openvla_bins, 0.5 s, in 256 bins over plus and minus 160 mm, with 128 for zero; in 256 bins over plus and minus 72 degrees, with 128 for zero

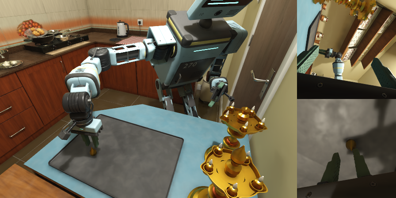R -233 183 625, 3 83 56, -98 -9 19, 28. L 367 -16 830, -56 28 -78, 24 -85 -47, 110. Base. Camera 578, -1 -83 -56

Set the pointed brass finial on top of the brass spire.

122 130 129 128 128 128 112 128 128 128 128 128 128 255 128 128 128
